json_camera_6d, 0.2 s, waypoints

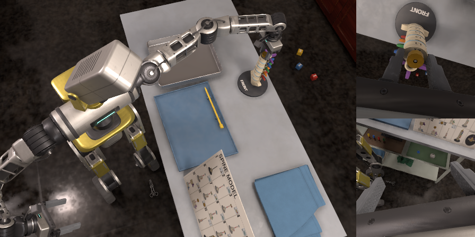R -378 331 1122, 72 -5 69, 61 53 -59, 110. L 398 -297 1479, -1 42 91, -37 -84 39, 37. Base. Camera 1477, 1 -42 -91
{"right": {"position": [-0.378, 0.331, 1.122], "rotation": [0.340, -0.848, -0.406, 0.608, 0.528, -0.593], "gripper": 0.110}, "left": {"position": [0.398, -0.297, 1.479], "rotation": [-0.930, 0.330, -0.162, -0.367, -0.844, 0.392], "gripper": 0.037}, "base": [0.000, 0.000, 0.000]}

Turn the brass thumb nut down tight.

{"right": {"position": [-0.378, 0.330, 1.122], "rotation": [0.346, -0.845, -0.408, 0.601, 0.533, -0.596], "gripper": 0.110}, "left": {"position": [0.397, -0.298, 1.479], "rotation": [-0.915, 0.361, -0.180, -0.403, -0.835, 0.375], "gripper": 0.037}, "base": [0.000, 0.000, 0.000]}
